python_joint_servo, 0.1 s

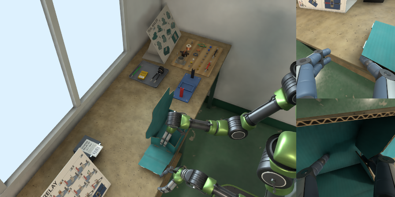R joints -25 26 78 -29 -106 -68, 604 -9 833, 17 23 -96, 0 97 23, 81, tips 0 -50 147, 12 48 149, -12 48 149. L joints -1 -20 116 19 -44 85, 508 249 822, 66 43 -61, 42 -89 -18, 71, tips 0 44 145, 12 -44 146, -12 -44 146. Torso joints 597. Base. Camera 249 865 2243, 32 -58 -75, -88 -48 0
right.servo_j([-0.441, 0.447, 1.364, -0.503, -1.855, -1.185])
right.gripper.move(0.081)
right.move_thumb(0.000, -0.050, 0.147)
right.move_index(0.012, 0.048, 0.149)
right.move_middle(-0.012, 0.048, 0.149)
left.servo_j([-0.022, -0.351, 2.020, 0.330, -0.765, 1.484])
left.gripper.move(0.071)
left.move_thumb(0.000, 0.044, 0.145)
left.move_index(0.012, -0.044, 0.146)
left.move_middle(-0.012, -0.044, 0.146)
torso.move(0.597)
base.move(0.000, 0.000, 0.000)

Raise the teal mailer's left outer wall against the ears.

right.servo_j([-0.427, 0.428, 1.365, -0.453, -1.813, -1.176])
right.gripper.move(0.055)
right.move_thumb(0.000, -0.031, 0.145)
right.move_index(0.012, 0.037, 0.147)
right.move_middle(-0.012, 0.036, 0.147)
left.servo_j([-0.027, -0.322, 2.005, 0.317, -0.780, 1.498])
left.gripper.move(0.080)
left.move_thumb(0.000, 0.051, 0.145)
left.move_index(0.012, -0.045, 0.146)
left.move_middle(-0.012, -0.045, 0.146)
